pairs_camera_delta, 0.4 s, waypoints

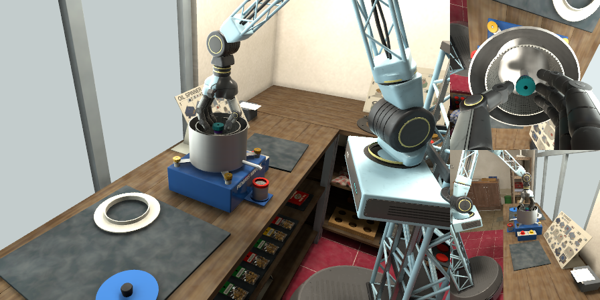R -22 -96 1248, -6 88 47, -92 -24 32, 42, tips 0 -34 176, 30 31 178, 0 31 178, -30 32 178. Base. Camera 755, 1 -89 -46

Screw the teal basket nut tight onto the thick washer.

position x=-1 y=+1 z=-1 rotation rx=+0.0 ry=-1.0 rz=-0.5 grip=+1 thumb thumb_x=+0 thumb_y=+1 thumb_z=+0 index index_x=+0 index_y=+1 index_z=+0 middle middle_x=+0 middle_y=+1 middle_z=+0 ring ring_x=+0 ring_y=+0 ring_z=+0 | base forward=+0 left=+0 turn_left=+0.0
